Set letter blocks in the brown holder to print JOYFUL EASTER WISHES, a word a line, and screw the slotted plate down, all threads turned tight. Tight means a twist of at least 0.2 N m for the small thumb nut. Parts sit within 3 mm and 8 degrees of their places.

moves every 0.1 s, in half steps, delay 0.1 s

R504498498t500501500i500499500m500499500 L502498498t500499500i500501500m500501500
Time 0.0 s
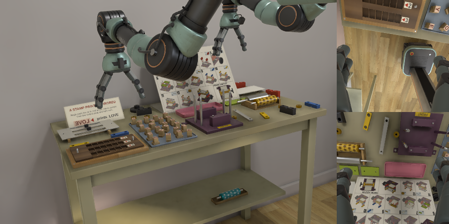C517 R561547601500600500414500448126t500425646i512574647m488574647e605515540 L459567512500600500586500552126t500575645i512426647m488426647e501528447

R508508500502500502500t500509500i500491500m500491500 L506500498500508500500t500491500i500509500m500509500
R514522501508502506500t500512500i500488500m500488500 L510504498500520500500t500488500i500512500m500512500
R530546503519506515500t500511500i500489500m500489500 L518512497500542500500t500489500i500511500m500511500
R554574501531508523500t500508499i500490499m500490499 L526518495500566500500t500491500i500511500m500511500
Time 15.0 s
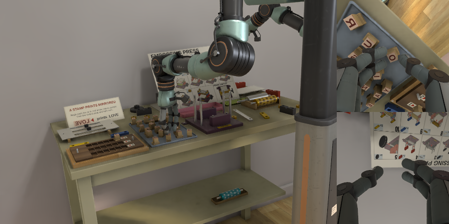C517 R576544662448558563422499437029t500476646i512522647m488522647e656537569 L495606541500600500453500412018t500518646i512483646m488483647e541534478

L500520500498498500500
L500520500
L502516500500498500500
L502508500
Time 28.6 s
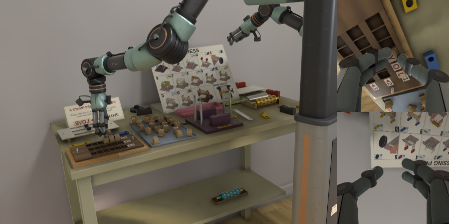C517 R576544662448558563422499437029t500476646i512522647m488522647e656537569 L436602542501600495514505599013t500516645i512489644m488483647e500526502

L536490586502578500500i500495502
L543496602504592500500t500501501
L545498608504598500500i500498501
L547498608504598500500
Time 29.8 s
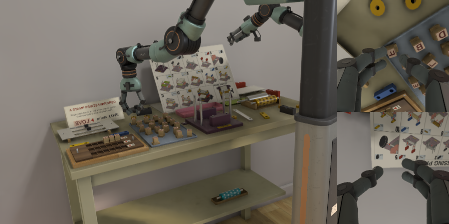C517 R576544662448558563422499437029t500476646i512522647m488522647e656537569 L457604596501600500597499475018t500518646i512483646m488483647e511527541

L502504498
hold
hold
L500508500
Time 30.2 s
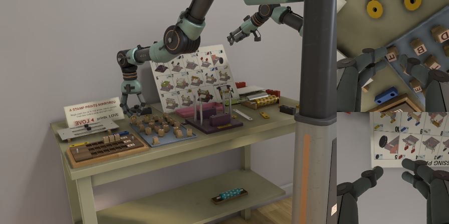C517 R576544662448558563422499437029t500476646i512522647m488522647e656537569 L457606596500600500597500475018t500518646i512483646m488483647e511527541

L498520498
L498522498
L500514498
L502506498
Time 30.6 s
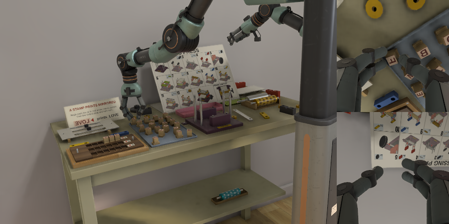C517 R576544662448558563422499437029t500476646i512522647m488522647e656537569 L457610596500600500597500475018t500518646i512483646m488483647e510526543

hold
hold
L502500500t500495500i500504500m500505500
Lt500494500i500505500m500506500
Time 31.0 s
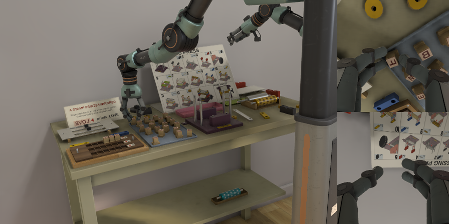C517 R576544662448558563422499437029t500476646i512522647m488522647e656537569 L457610596500600500597500475017t500517646i512483647m488483647e510525543

Lt500494500
L500494498t500499499i500501500m500502499
L502482498t500496498i500501499m500504498
L502468496t500493496i500503498m500506497
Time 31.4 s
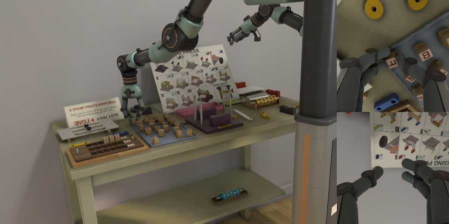C517 R576544662448558563422499437029t500476646i512522647m488522647e656537569 L457609596500600500597500475010t500514646i512487646m488486647e510526542

L500448492500496502500t500491496i500505498m500507497
L495436484500488502500t500493497
L484450461500468502500m500509497
L473470435500446502500
